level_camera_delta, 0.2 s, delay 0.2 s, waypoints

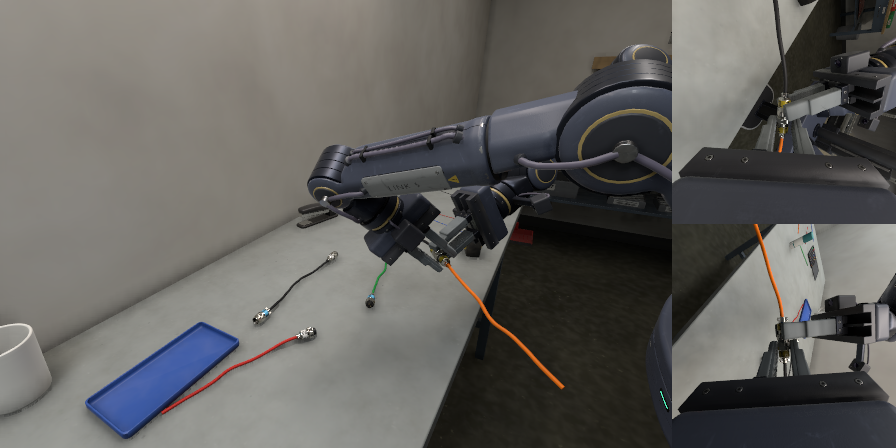R 174 281 537, -77 48 -41, -49 -87 -8, 17. L 167 280 509, 75 65 12, 64 -76 8, 22. Camera 1275, -1 40 92, 100 2 0

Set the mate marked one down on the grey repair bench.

R499499500500500500484 L500500500499500499478
